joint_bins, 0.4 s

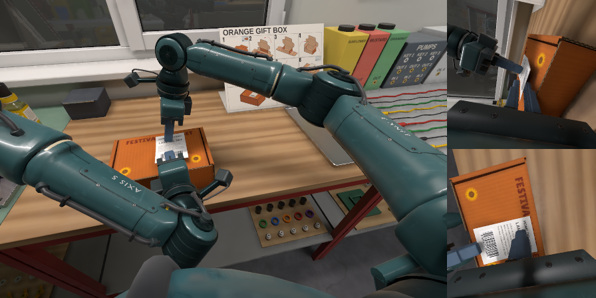R joints 88 16 -78 76 91 -88 -28, 523 0 894, 2 25 -97, 100 -4 1, 0. L joints 99 0 -120 124 22 -116 41, 433 2 899, 98 7 -19, -19 -1 -98, 11. Torso joints 274. Base. Camera 108 -24 1208, 70 -21 -68, -29 -96 0

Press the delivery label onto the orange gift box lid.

128 128 128 128 128 128 128 0 129 128 129 129 129 128 128 25 128 128 128 128
